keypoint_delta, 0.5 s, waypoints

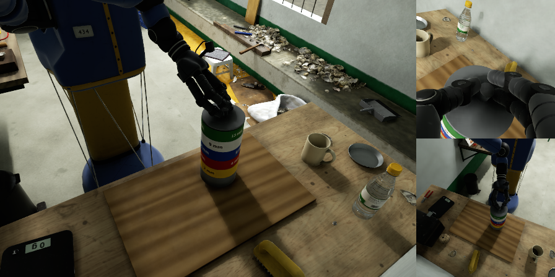R 64 461 612, 66 55 -51, -41 -31 -86, 11, tips 0 -18 176, 15 12 176, -15 20 178. Base. Camera 756, 3 69 72, 100 -4 0

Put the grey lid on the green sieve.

R501502501497499496501502504t500499500i500501500m500501500 B500500500
